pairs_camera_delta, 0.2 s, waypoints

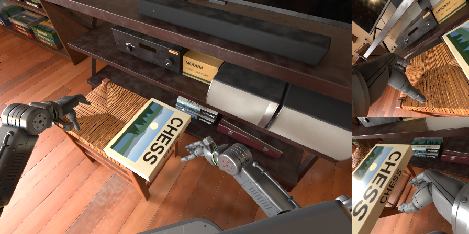R 39 133 663, -83 37 42, 27 -40 88, 62, tips 13 4 105, 18 79 107, 3 79 105, -10 80 102, -23 80 90. L -327 -10 636, 4 41 91, -14 91 -40, 81, tips 13 11 103, 18 -85 105, 3 -90 105, -11 -90 102, -24 -88 86. Camera 916, 0 -61 -80

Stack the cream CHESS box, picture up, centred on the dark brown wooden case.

R: position x=+2 y=-8 z=+6 rotation rx=-10.5 ry=-1.5 rz=+17.4 grip=+7 thumb thumb_x=+0 thumb_y=-5 thumb_z=-1 index index_x=+0 index_y=+1 index_z=-2 middle middle_x=+0 middle_y=+1 middle_z=+0 ring ring_x=+0 ring_y=+0 ring_z=+0 little little_x=+0 little_y=+2 little_z=-1 | L: position x=-1 y=+1 z=+0 rotation rx=-0.2 ry=-0.2 rz=-0.1 thumb thumb_x=+1 thumb_y=+0 thumb_z=+0 index index_x=+1 index_y=-3 index_z=-1 middle middle_x=+0 middle_y=+0 middle_z=+0
